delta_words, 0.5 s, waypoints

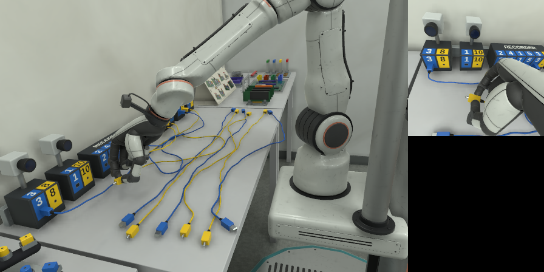R -245 374 674, -22 91 -36, -71 10 70, 1, tips 25 51 154, 25 83 156, 9 64 89, -14 61 79, -31 59 72. Base. Camera 429, -3 36 93, 100 8 0

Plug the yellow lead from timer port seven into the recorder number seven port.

R right 15 down 1 away 102 tipnear 2 cw 21 tipright 2 close 1t501511495i502488494m500500501r500501500l501499501 B500500500
